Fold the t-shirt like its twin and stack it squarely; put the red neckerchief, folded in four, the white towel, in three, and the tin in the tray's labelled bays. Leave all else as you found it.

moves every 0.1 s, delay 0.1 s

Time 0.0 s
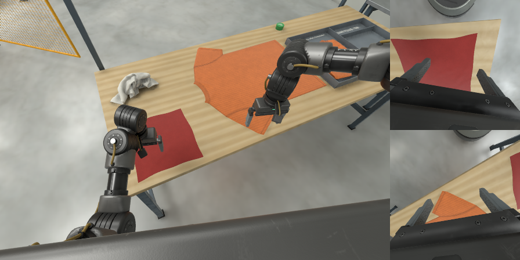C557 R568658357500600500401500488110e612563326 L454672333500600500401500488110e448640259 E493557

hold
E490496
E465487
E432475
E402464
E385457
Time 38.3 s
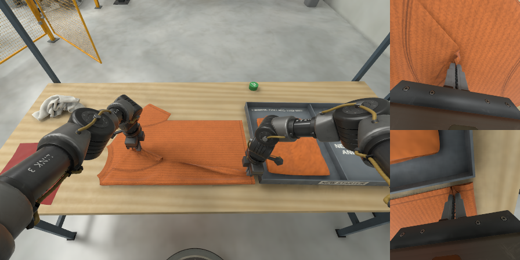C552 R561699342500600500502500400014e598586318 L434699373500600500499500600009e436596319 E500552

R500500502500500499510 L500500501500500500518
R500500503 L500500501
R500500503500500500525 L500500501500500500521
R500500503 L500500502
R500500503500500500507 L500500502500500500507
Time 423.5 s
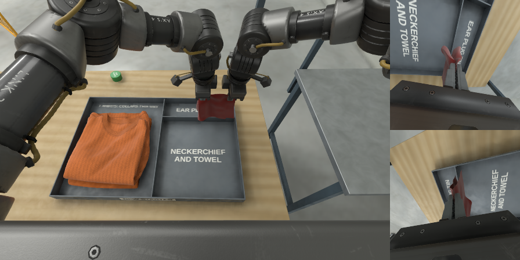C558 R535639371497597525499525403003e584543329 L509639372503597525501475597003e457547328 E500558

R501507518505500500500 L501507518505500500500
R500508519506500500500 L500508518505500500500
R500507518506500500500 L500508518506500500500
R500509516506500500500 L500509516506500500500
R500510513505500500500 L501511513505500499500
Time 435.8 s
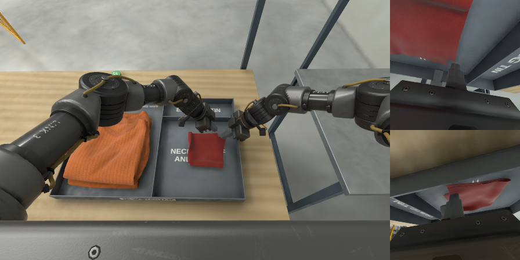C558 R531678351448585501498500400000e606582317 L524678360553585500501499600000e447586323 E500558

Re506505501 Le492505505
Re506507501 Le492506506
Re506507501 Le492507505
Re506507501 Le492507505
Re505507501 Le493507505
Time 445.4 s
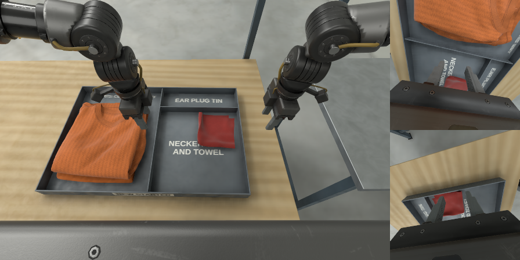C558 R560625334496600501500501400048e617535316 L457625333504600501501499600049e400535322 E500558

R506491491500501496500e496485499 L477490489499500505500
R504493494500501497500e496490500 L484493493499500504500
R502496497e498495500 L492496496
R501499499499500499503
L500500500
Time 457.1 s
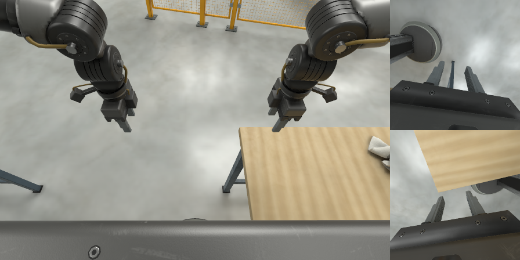C558 R562623331500600500499500400051e616531315 L452623331500600500500500600049e398530321 E500558

B506500472
L502500501 B507500465
R501500500 B508499458
B509499452
R502500499 B510499448
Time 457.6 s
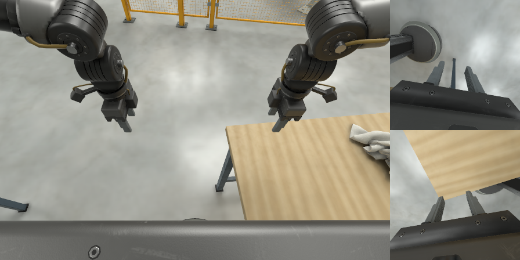C558 R562623331500600500499500400051e617531314 L452623331500600500500500600049e400530322 E500558

B511499442
L501500501 B512499437
B513499432
B514499428
B515499425
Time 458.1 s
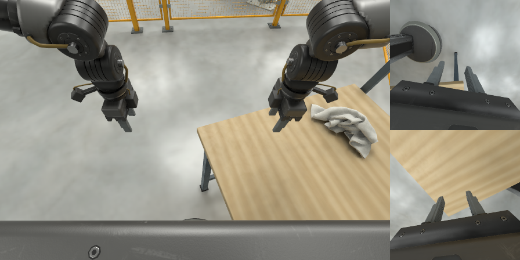C558 R562623331500600500499500400051e616531315 L452623331500600500500500600049e398530320 E500558

B515499422
B515499421
B516498417
R501500499 B516498418
B516498419
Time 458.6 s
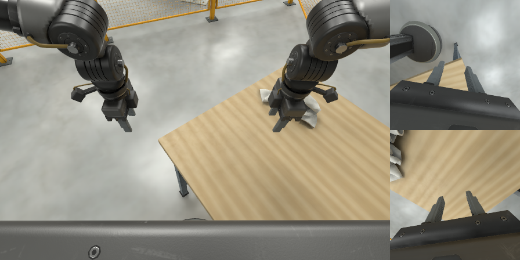C558 R562623331500600500499500400051e619531313 L452623331500600500500500600049e401530324 E500558

B516498418
B516499421
B515499423
B515499423
B514499426
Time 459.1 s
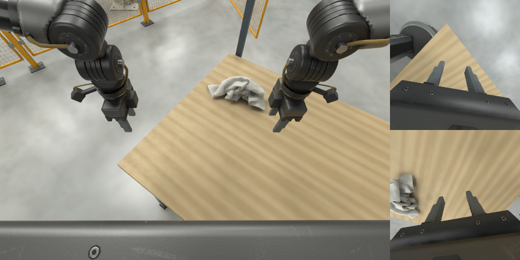C558 R562623331500600500499500400051e616531315 L452623331500600499500501600049e398530320 E500558

B513499430
B513499433
B512499439
R499499500 B511499443
B509499450
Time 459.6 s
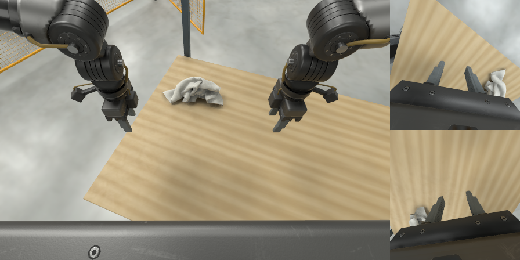C558 R562623331500600500499500400051e616531315 L452623331500600499500501600049e398530320 E500558

L499500499 B508499456
B507499462
B506499468
R499500500 B505499476
B503499482
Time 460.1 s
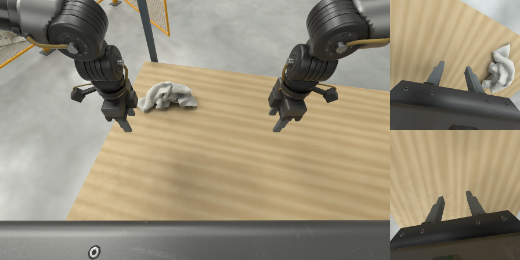C558 R562623331500600500499500400051e616531315 L452623331500600500500500600049e398530321 E500558

R498500500 L498500499 B502499490
hold
hold
L500500500
hold
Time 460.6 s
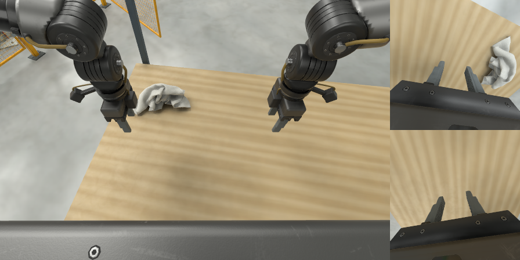C558 R562623331500600500499500400051e615531316 L452623330500600500500500600049e397530320 E500558

hold
hold
hold
hold
R495501503500501500500 L498502504500501500500 B500500500
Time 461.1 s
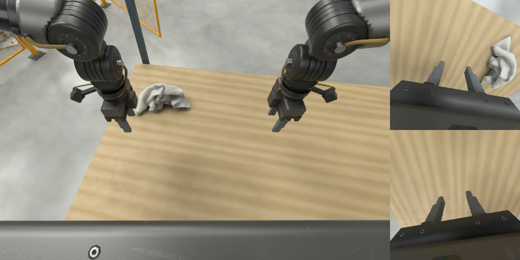C558 R562623331500600500499500400051e615531316 L452623331500600500500500600049e397530320 E500558

R490504508501502500500 L496503508501502500500
R484506513502502500500 L493506513502502500500
R478507517502503500500 L491508517502503500500
R473509521502504501500 L489510521503504500500
R469511524503504501500 L488511524503505500500
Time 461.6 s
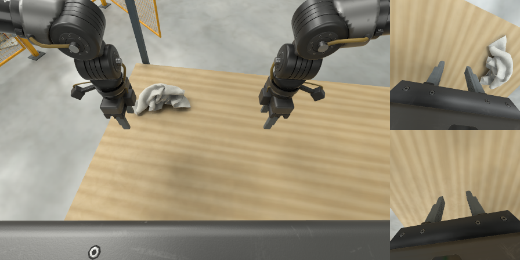C558 R554626337500600502495502400051e606534321 L449626337500600502504498600049e395533319 E500558

R467511525504505501500 L487511526503505500500
R467511525504505501500 L487511527504505500500
R467511526504505501500 L487511527504505500500
R467512526504505500500e464507511 L487511526504505500500
R467511526504505500500 L487511527504505500500e498506500
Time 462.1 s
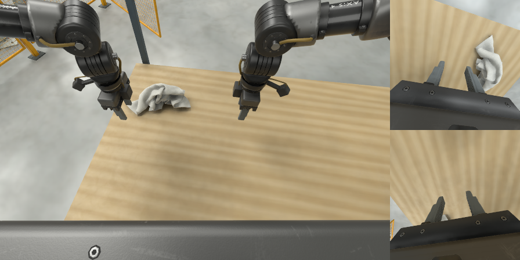C558 R535632352499600509485508401051e588539328 L441632352500600508514492599049e393537319 E500558

R468511525503505501500 L488511526504505500500e500506501
R468511526503505501500 L488511526503505500500e500507501
R468511526504505501500 L488511526503505500500e500508501
R467511526504505501500 L488511527504505500500e500508501
R467511526504505500500 L487511526504505500500e502508502
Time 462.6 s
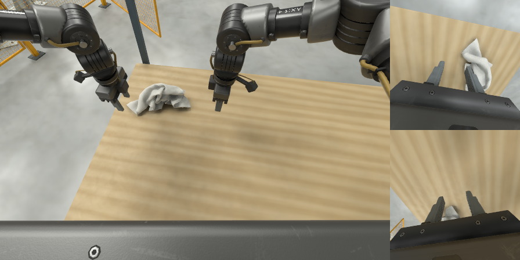C558 R520638364499599513477513404051e568545331 L435638364501599513523487597049e393541320 E500558

R468511525504505500500 L487511525504505500500
R469511524504504501500 L488511526504505500500
R472510522503504501500 L490510523503504500500
R476508520503504500500 L491508519503504500500
R482506515503503500500 L493505515
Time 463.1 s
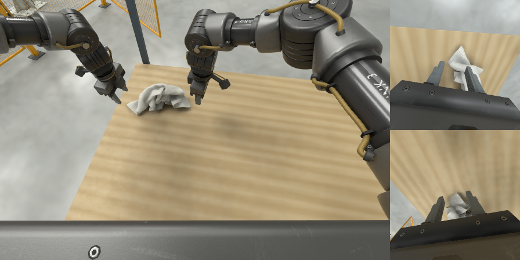C558 R503644377500598519468518407051e547552329 L429644378503598519532481593049e395546321 E500558

R487504510 L495504510502502500500
R493502505 L498502505
hold
hold
hold
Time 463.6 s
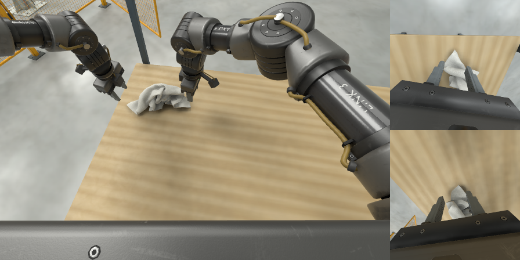C558 R499645380500598520467519408051e541555328 L428645381504598520533480592049e396547321 E500558

hold
R499502501500501502500 L501502501499499500503
R497505502500501504505 L502506502498497499506
R496509503500501507500 L503510502496496499500
R495512504499502509511 L503512503495494499504
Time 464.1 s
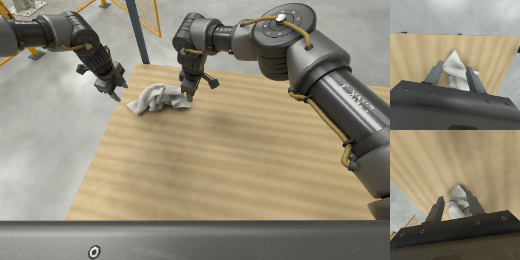C558 R498647381497598521466518408051e544556328 L428647382504598519531481593055e399549323 E500558

R493515504499502511500 L504515504494493498500
R491517505499502512506 L506517504494492498504
R490517506499502513500 L505518504493491498500
R490517506499502513505 L505518505493491498504
R491517505499502513500 L505519505493491498500
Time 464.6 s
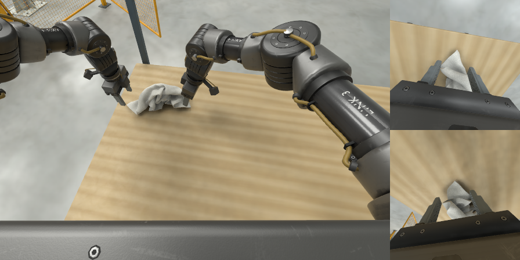C558 R494656384475595519459507409073e550566328 L430656384506600506515493599067e410558327 E500558

R492517505499502513500 L505519504494492499500
R494518504500501510500 L504518503495494499500
R495518502500501506500 L503518502
R497516501500501503500 L501517501499499500500
R498514500500500501503 L499515500
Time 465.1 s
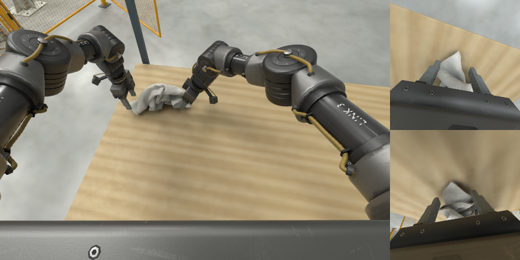C558 R490664385462591518456500410073e550576326 L432665385507600500507500600067e424570328 E500558

R500511500 L500511500
R500508499 L500508500
R501504500
L500501500
hold
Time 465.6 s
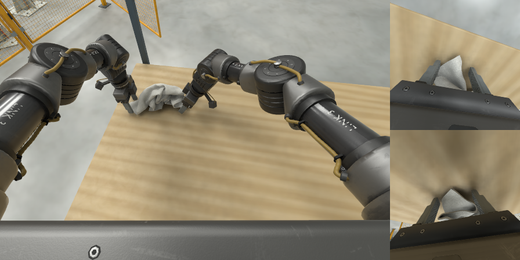C558 R491669386462591518456500410076e548578325 L432670385507600499506500600067e427573327 E500558

hold
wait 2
R500501499500500500492 L500501500500500500495
R499501499500499500485 L500501500500500500489
hold
hold
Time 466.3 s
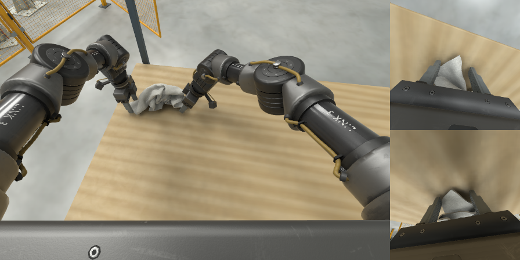C558 R490669385462591518457500410061e548579325 L432670385507600499506500600056e428574328 E500558

hold
R500500500500500500490 L499501500501500500494
R500500500500500500490
R500500500500500500504
hold
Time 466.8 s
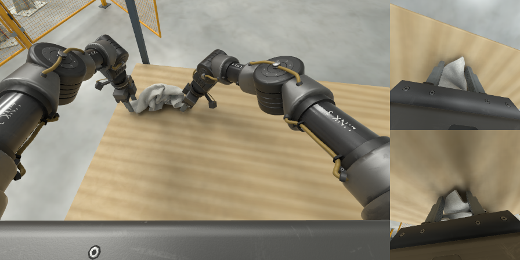C558 R490669385462591518457500410054e548579325 L432670385507600500506500600050e427573328 E500558

hold
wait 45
R500500500500500500490 L500501500500500500490
R500500500500500500490 L500501500500500500490
R500500500500500500490 L500501500500500500490
hold
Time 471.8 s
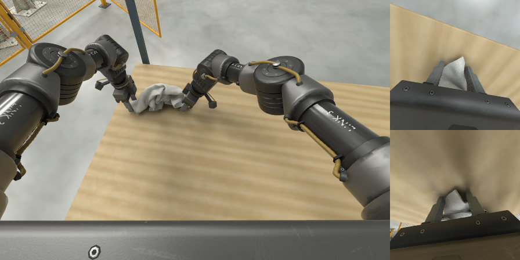C558 R490669385462591518457500410045e548579325 L432670385507600500506500600043e427573327 E500558

R500500500500500500503 L500501501500500500503
hold
hold
hold
R500500500500500500490 L500500500500500500490
R500500500500500500490 L500501500500500500490
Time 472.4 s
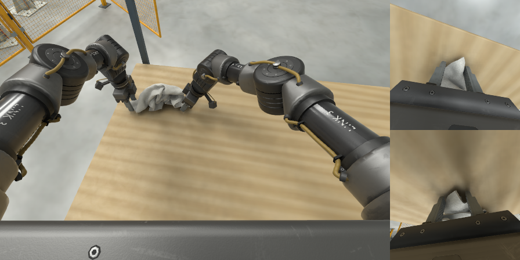C558 R490669385462591518457500410048e548579325 L432670385507600499506500600043e428574328 E500558

R500500500500500500490 L500501500500500500490
R500500500500500500503 L501501500500500500490
L500500500501500501504
hold
L500501500500500500500
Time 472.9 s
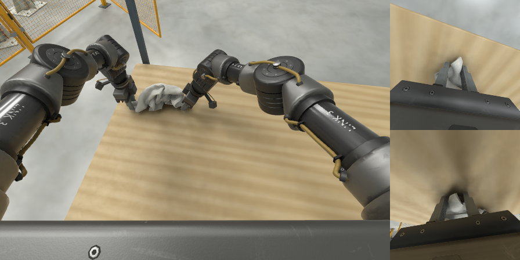C558 R490669385462591518457500410041e548579325 L432670385507600500506500600027e427573328 E500558

hold
hold
hold
R500500500500500500490 L500501500500500500490
R500500500500500500490 L500501500500500500490
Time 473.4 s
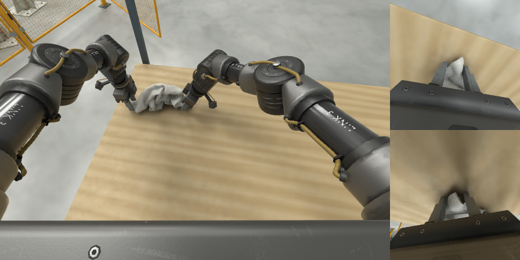C558 R490669385462591518457500410041e548579325 L432670385507600499506500600037e428574327 E500558

R500500500500500500490 L500501500500500500490
L500500500500500500504
R500500500500500500503
hold
hold
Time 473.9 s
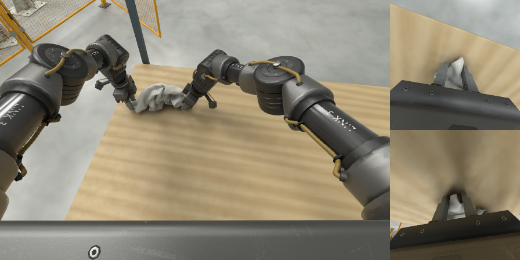C558 R490669385462591518457500410034e548579325 L432670385507600499506500600031e428574327 E500558

R500500500500500500490 L500501500501500500490
R500500500500500500490 L500501500501500500490
R500500500500500500496 L500500500500500500490
R500500500500500500503 L500501500500500500496
L500501501500500500503
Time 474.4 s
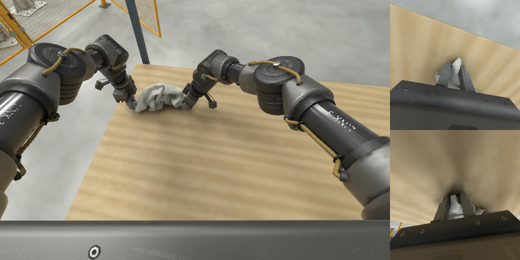C558 R490669385462591518457500410027e548579325 L432670385507600500506500600021e427573327 E500558

hold
hold
hold
R500500500500500500490 L501501499500500500490
R500500500500500500490 L501501499500500500490
R500500500500500500490 L500501500500500500490
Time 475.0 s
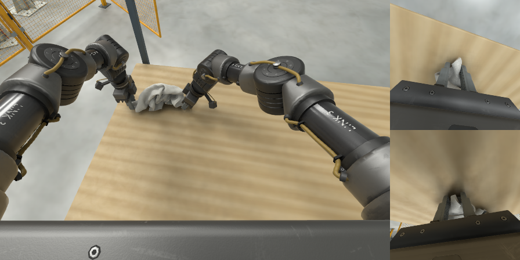C558 R490669385462591518457500410017e548579325 L432670385507600500506500600015e427573328 E500558

R500500500500500500496 L500500500500500500497
R500500500500500500503 L500501500500500500504
hold
hold
hold
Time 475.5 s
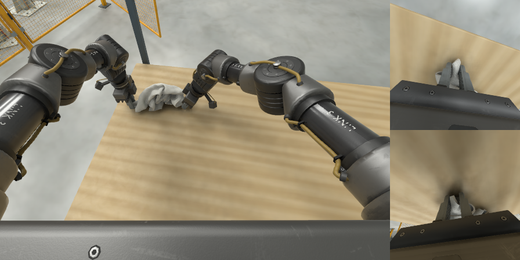C558 R490669385462591518457500410020e548579325 L432670385508600500506500600018e427574327 E500558

R500500500500500500490 L500501500500500501491
R500500500500500500490 L500501500500500501491
R500500500500500500490 L500501500500500500491
hold
R500500500500500500503 L500501500500500500503
hold
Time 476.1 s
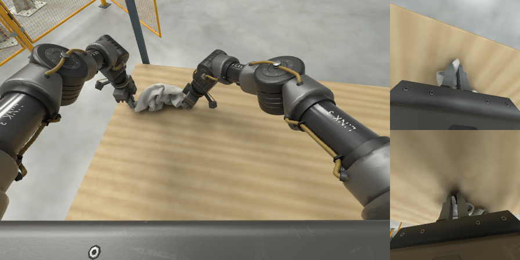C558 R490669385462591518457500410011e548579325 L432670385507600500506500600012e428574328 E500558

R500500500500500500497 L500500500500500500494
L500500500500500500494
L500501500500500500494
hold
hold
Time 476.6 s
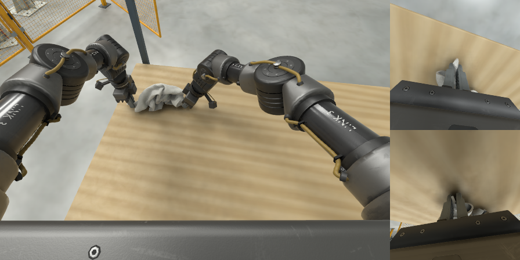C558 R490669385462591518457500410008e548579325 L432670385507600499506500600006e428574327 E500558

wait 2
L500500500500500500490
hold
L500501500
Le496497500
hold
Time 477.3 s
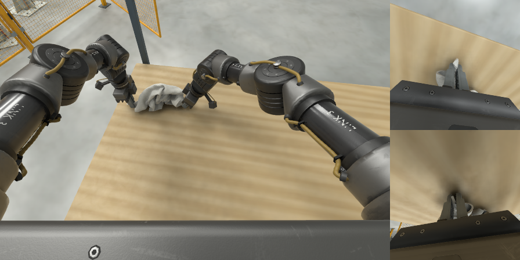C558 R490669385462591518457500410008e548579325 L432670385507600499506500600005e427573328 E500558

hold
hold
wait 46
R500496500 L500497500
R500492499 L501492499
R499486499 L501486499
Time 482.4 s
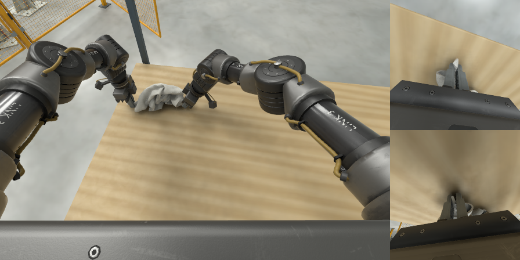C558 R490668385462591518457500410008e550577326 L432669385507600499506500600005e425571328 E500558

R499481498 L500481498
R498477497e511481506 L501476497
R500475497 L501474496
R501475495500499500500 L504475494
R505477491500498499500 L506477491
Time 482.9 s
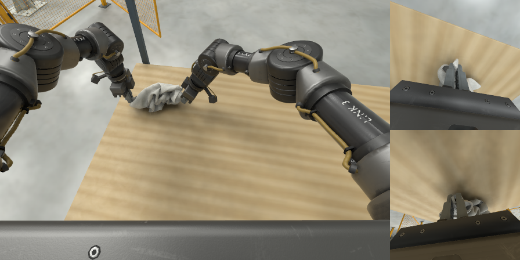C558 R490656384462591518457501410008e556569329 L433657384507600500506500600005e417561328 E500558

R509480487499496498500 L509480487500499499500
R513482484499495497500 L512482483
R514484482499494497500 L513484481500499498500
R514485481499494497500 L513484481
R514485481498494496500 L513484481499499498500
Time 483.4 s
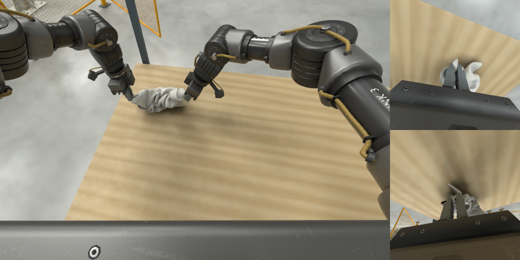C558 R496647376465592515465502406008e567561331 L439648375509600500505499600005e406552326 E500558

R515485481498494496500 L514484481
R514485481499494497500e516482501 L514484482500499499500
R515485481499494497500 L513485481500499498500
R515484481499494497500 L513484481
R515484482499494496500 L513484481499499498500
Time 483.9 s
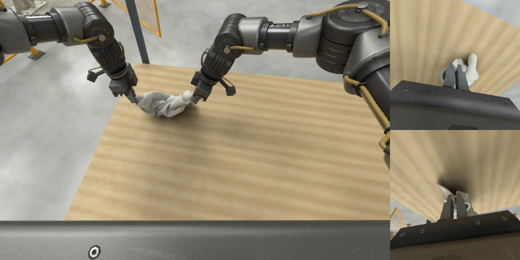C558 R503639367469595510474502403008e576551331 L445640367511599501503499600005e399547323 E500558

R515485482499494496500 L514485481
R515485481498494497500 L514485481500499499500
R515484481498494497500 L514484481500499499500
R515484481499493496500 L513484481500499498500
R515484481499493496500 L513484481499499498500e498490498
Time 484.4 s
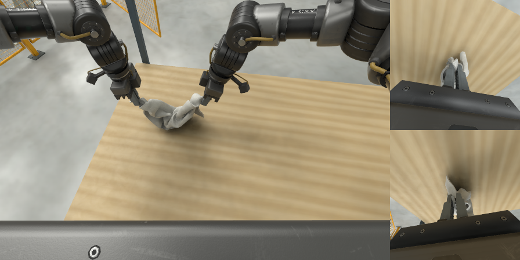C558 R511631357474596505485502401008e583543330 L452632357513599501502499600005e396543321 E500558

R514485481499494497500 L513484481e497488498
R514485482499494497500 L514485482500499499500
R515486482499494496500 L514485482500499498500
R513486484499495497500 L512486484
R511489486499496497500 L509488486500499499500
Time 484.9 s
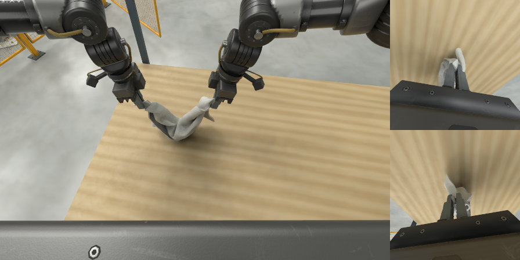C558 R519623348480598502496501400008e588536328 L459624347516599501500499600005e395539320 E500558

R508491490499497498500 L507492489
R506494493499497499500 L506494492499499499500
R503497496e500494499
L501499499
hold
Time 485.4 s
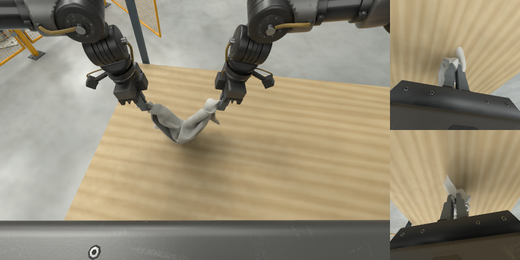C558 R522621344482598500501500400007e590534327 L462621343517598500499500600005e396538320 E500558

R500500500
hold
hold
hold
hold
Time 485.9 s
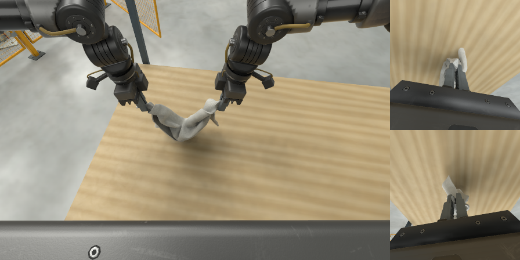C558 R522621344482598500501500400007e590534327 L462621343517598500499500600005e396538320 E500558

hold
hold
hold
hold
hold
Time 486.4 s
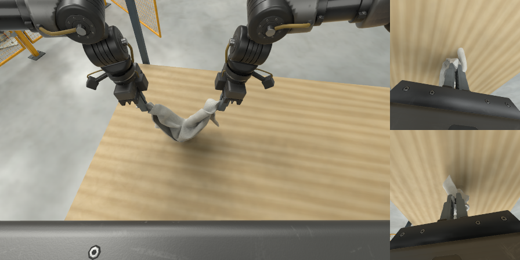C558 R522621344482598500501500400007e590534327 L462621343517598500499500600005e396538320 E500558

hold
hold
hold
hold
hold
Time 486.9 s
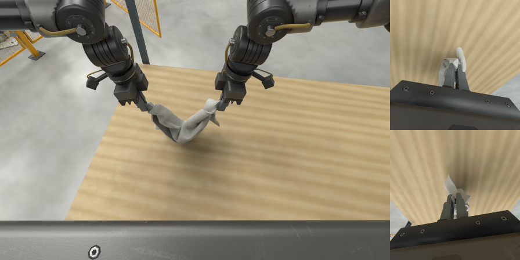C558 R522621344482598500501500400007e590534327 L462621343517598500499500600005e396538320 E500558

hold
hold
hold
hold
hold
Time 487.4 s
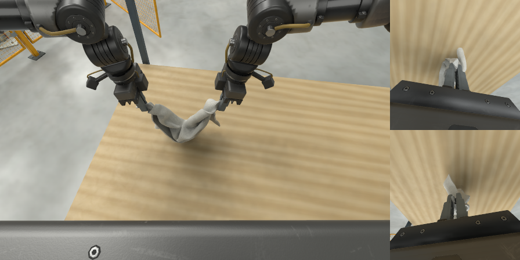C558 R522621344482598500501500400007e590534327 L462621343517598500499500600005e396538320 E500558

hold
hold
hold
hold
hold
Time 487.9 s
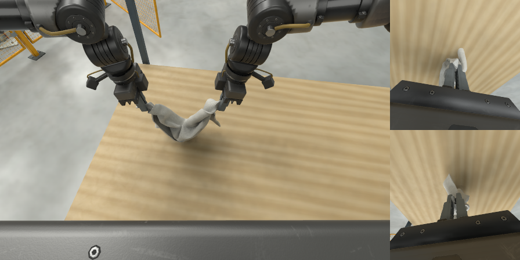C558 R522621344482598500501500400007e590534327 L462621343517598500499500600005e396538320 E500558

hold
hold
hold
hold
hold
